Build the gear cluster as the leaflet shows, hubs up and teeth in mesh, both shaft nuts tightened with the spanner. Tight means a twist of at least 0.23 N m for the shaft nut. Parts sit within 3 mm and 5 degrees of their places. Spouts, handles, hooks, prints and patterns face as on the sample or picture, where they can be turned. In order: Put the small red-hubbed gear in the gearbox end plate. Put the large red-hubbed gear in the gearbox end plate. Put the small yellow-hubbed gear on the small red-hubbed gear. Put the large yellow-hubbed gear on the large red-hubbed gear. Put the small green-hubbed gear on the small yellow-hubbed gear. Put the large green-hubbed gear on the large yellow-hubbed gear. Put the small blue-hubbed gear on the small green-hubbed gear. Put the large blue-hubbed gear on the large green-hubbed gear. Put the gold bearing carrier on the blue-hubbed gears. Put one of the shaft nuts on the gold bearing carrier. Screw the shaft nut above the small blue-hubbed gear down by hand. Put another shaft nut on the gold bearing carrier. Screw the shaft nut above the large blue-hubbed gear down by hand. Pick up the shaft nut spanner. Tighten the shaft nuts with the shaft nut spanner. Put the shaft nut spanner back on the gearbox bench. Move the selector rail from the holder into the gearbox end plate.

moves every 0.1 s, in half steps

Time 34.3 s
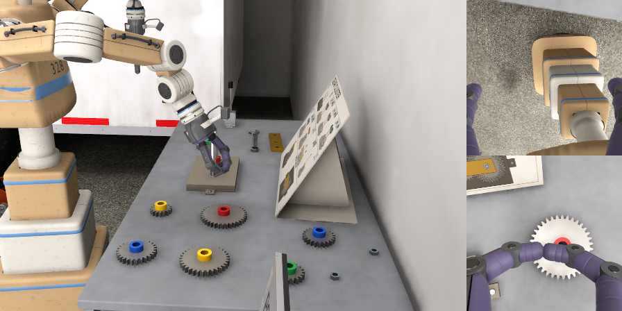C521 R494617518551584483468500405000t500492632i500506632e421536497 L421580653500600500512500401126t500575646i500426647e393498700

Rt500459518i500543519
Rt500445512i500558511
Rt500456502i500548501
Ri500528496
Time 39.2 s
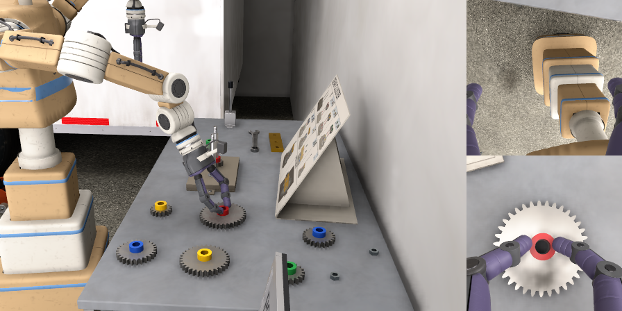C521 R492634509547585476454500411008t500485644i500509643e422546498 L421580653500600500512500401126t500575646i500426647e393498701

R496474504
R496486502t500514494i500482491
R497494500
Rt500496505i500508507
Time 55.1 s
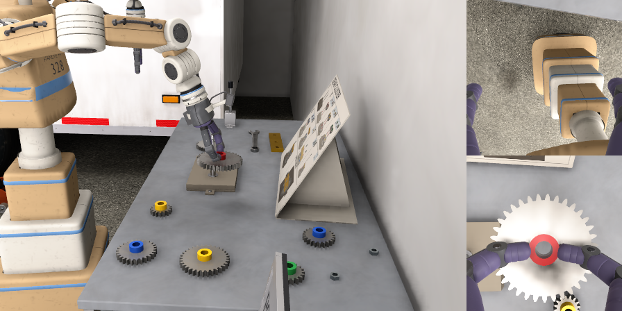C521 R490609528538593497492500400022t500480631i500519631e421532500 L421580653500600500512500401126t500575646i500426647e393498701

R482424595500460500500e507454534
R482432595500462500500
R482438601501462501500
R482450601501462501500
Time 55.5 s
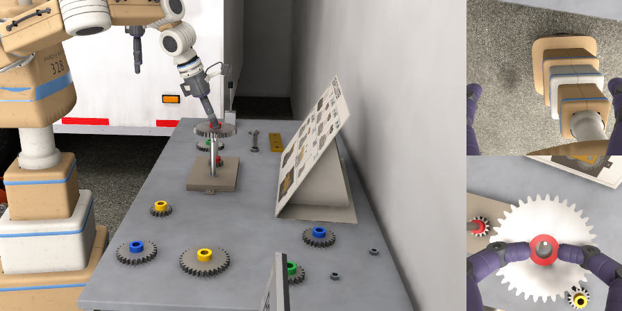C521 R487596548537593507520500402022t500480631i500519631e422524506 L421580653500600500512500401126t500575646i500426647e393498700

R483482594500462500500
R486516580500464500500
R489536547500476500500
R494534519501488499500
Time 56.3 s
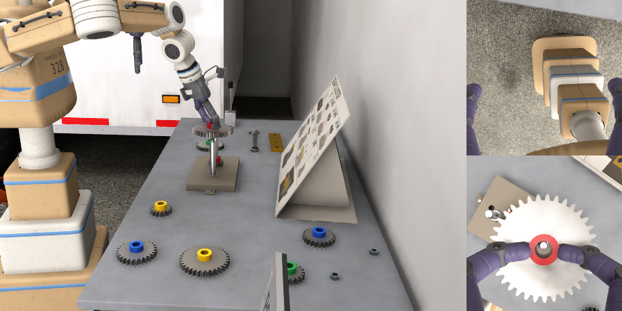C521 R485603562535592515541500409022t500480631i500519631e426526512 L421580653500600500512500401126t500575646i500426647e393498700

R497504500503500497500
R497518500507500496500
R496532499
R496540502
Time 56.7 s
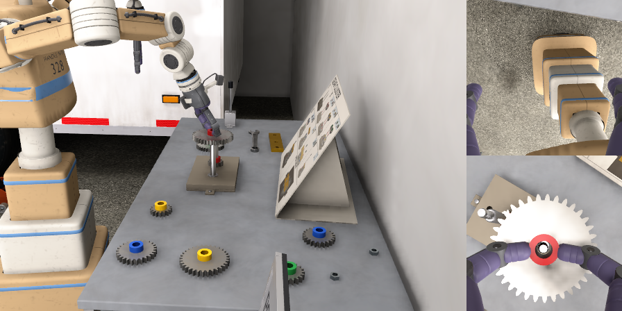C521 R485609562537591518541502409022t500480631i500519631e426530509 L421580653500600500512500401126t500575646i500426647e393498700

R496552502
R496562502
R496570502
R496570502
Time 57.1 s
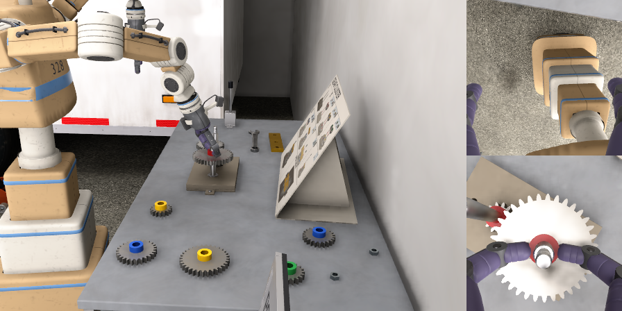C521 R485624562537591518541502409022t500480631i500519631e428538510 L421580653500600500512500401126t500575646i500426647e393498700

R497556500
R497540500
R497524500500500497500
R497518500
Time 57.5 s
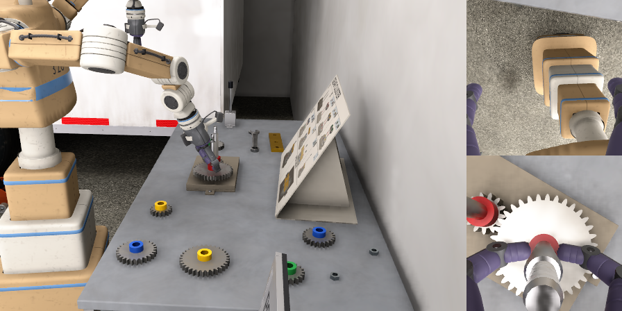C521 R485634562537591518541501409022t500480631i500519631e429544510 L421580653500600500512500401126t500575646i500426647e393498700

hold
R497496500
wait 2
R497500500t500508496i500487494
Rt500501500i500499500
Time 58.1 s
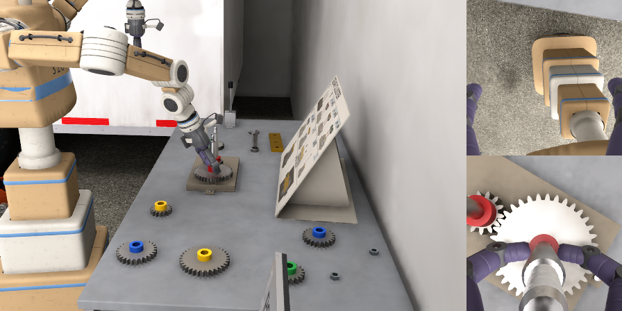C521 R485634562538591518541501409023t500480631i500519631e429545510 L421580653500600500512500401126t500575646i500426647e393498700

Rt500498500i500502500
Rt500496500i500504500
Rt500490499i500510499
Rt500489499i500511499
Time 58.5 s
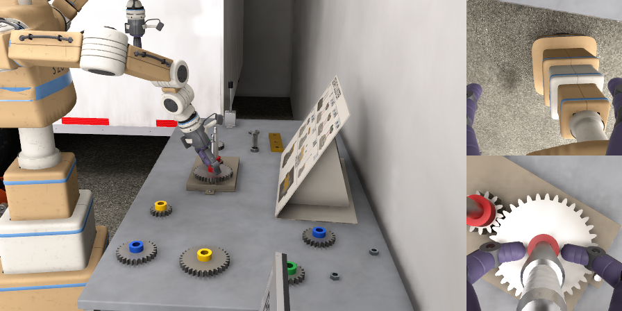C521 R485635562537591518541501409037t500472630i500525631e429545510 L421580653500600500512500401126t500575646i500426647e393498700

Rt500491500i500510500
Rt500499500i500507500
Rt500499502i500501500
Rt500504501i500492498
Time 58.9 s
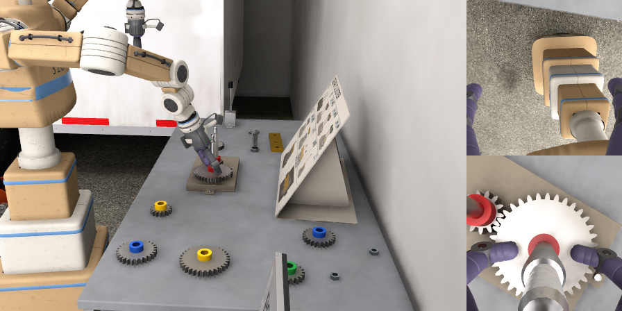C521 R485634562537591518541501409047t500468631i500532630e429545510 L421580653500600500512500401126t500575646i500426647e393498700

R499486501t500508499i500485495
R499466501t500510498i500483494
R497440503t500499499i500505502e496462499
R496418502e494450500
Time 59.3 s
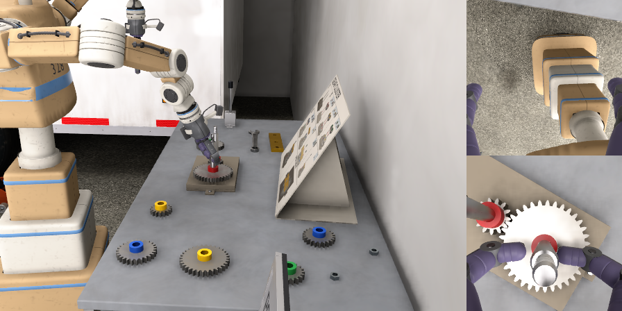C521 R485626562538591518541501409032t500473630i500522628e428541510 L421580653500600500512500401126t500575646i500426647e393498700

R497406500i500511504e492446500
R497404500
R488408489500508500500
R475416465500518497500
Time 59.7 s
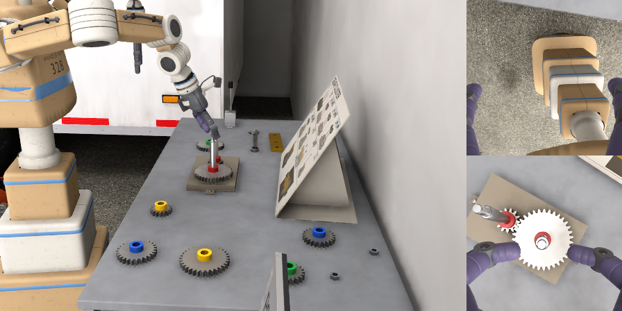C521 R484607560539591517537501407043t500470630i500529630e425530508 L421580654500600500512500401126t500575646i500426647e393498700

R459444442501526496500
R447480422501530496500
R439512410500530494500
R439530410500530494500
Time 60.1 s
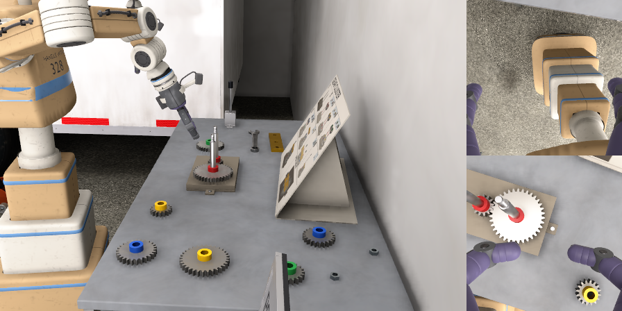C521 R473605543546589509517501402043t500470630i500530630e416528495 L421580653500600500512500401126t500575646i500426647e393498700

R439542413500530494500
R442546418498530496500
R447554422498530496500e462532459
R450564428498530496500
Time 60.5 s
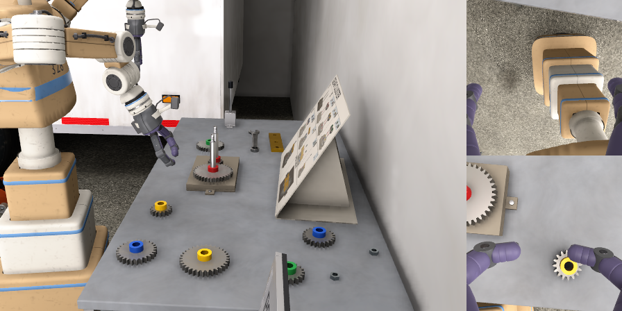C521 R462616526550587498495501400043t500470630i500530630e407536483 L421580653500600500512500401126t500575646i500426647e393498700

R456574439497528494500
R466582454497526494500
R478576471497522494500
R488558486498514496500
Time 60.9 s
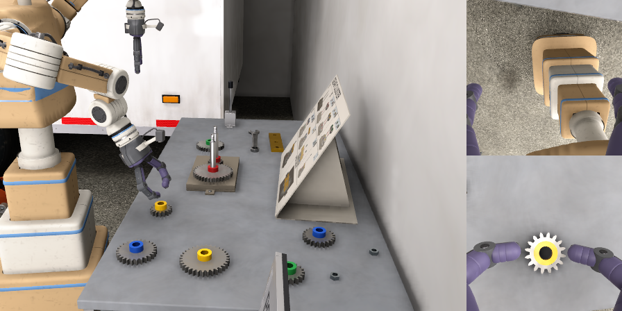C521 R456632516552585488478500402043t500470630i500530630e404545479 L421580653500600500512500401126t500575646i500426647e393498700

R493534496
R497512500500502500500
hold
hold
R497496503
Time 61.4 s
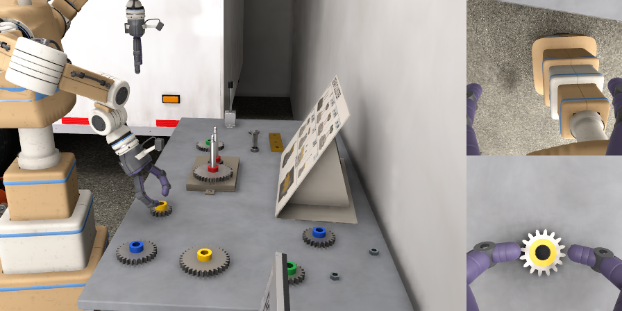C521 R456635516551585487476500403043t500470630i500530630e405547480 L421580653500600500512500401126t500575646i500426647e393498700

R497502503t500507500i500495500
R497512503
R497518503t500506500
R494516503i500495500
